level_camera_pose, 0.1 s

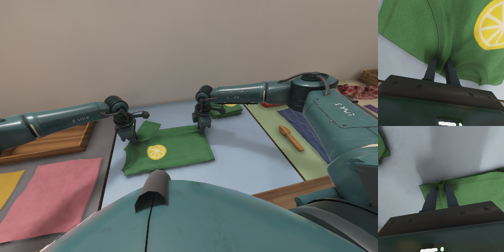R 59 493 416, -2 100 0, 21 0 -98, 23. L -257 493 352, 0 100 1, 22 1 -98, 23. Base. Head -12 48. Camera 507, 0 74 67, 100 0 0
R515623354498600500521500402023 L436623338500600501522501402023 B500500500 E500500

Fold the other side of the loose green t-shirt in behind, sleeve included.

R515624353498600499521500402019 L436624337500600500522500402019
